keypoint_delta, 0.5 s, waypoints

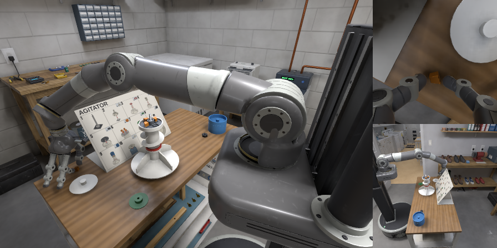R -506 573 652, 1 100 4, -16 4 -99, 25, tips 0 -25 176, 30 125 157, 0 23 178, -30 125 157. Base. Camera 605, -1 49 87, 100 1 0

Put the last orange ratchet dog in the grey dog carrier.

R500508500496500475504498525t500508500i500500500m500493500r500500500 B500500500
